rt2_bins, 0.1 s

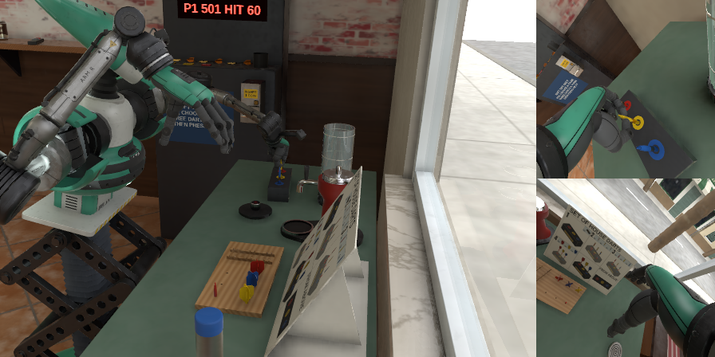R 403 -327 406, 0 0 -100, 100 0 0, 96, tips 15 -12 123, 21 106 124, 4 106 125, -13 107 122, -28 104 102. L 458 455 85, -5 9 -99, -18 -98 -8, 0, tips 17 -36 106, 19 -54 108, 7 -45 64, -10 -42 57, -22 -41 52. Base. Camera 662 -1153 669, -14 92 -36, 99 16 2

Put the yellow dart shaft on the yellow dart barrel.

0 128 128 128 128 128 128 0 128 128 128 128 128 128 128 128 128 128 128 128 128 128 128 128 128 128 128 128 128 255 128 128 128 128 128 128 128 128 128 128 128 128 128 128 128 128 128 128
